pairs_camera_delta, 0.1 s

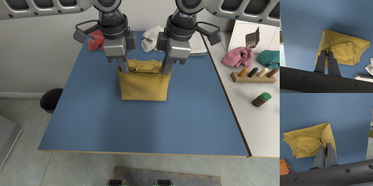R 81 -77 432, -11 56 82, -2 83 -56, 8. L -47 -81 435, 11 56 82, 2 -83 56, 8. Base. Head 0 55. Camera 544, 0 -57 -82

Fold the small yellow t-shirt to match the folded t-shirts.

R: position x=+1 y=-30 z=+21 rotation rx=+2.0 ry=+0.0 rz=+0.0 grip=+1 | L: position x=+1 y=-30 z=+21 rotation rx=+2.2 ry=+0.0 rz=+0.0 | base forward=+0 left=+0 turn_left=+0.0
